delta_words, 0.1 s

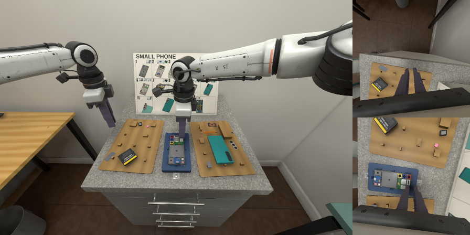R 23 383 360, 0 100 1, 2 -1 100, 15. L -266 351 387, 0 100 1, -25 -1 97, 14. Base. Head 0 40. Camera 419, 0 64 77, 100 0 0

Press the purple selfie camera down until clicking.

R down 15 close 1 L down 1 away 1 tipaway 0 B500500500 E501500
